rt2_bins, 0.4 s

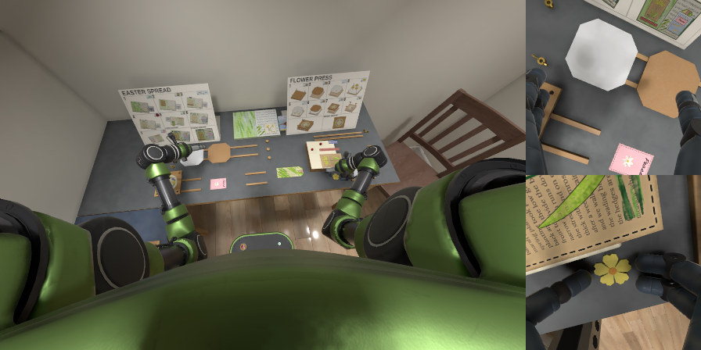R 430 -422 2, -1 1 -100, -24 -97 0, 40, tips 0 -29 130, 12 28 131, -12 28 131. L 558 309 132, 47 9 -88, 33 -94 8, 126, tips 0 75 145, 12 -74 147, -12 -74 147. Base. Camera 93 -6 851, 41 -3 -91, -9 -100 0

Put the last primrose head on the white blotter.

0 128 128 128 128 128 128 210 128 136 128 128 120 128 128 120 128 128 128 128 128 128 128 0 128 128 128 128 128 128 128 128 128 128 128 128
